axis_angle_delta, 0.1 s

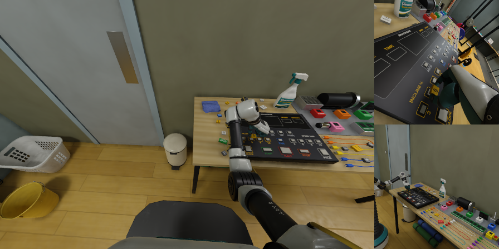R 518 -342 89, 0 0 -100, 0 -100 0, 12, tips 15 28 124, 15 64 126, 7 45 63, -10 43 56, -22 42 51. Base. Camera 77 1 649, 66 4 -75, 5 -100 0

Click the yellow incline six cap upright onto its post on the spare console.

position: -0.1 0.0 -0.9; rotation: -1.00 0.07 0.00 0.4; gripper: 0.0; thumb: 0.1 1.2 -0.3; index: 0.1 -1.1 -0.3; middle: 0.0 0.0 0.1; ring: 0.0 0.0 0.0; little: 0.1 -0.1 0.1
base: 0.0 0.0 0.0
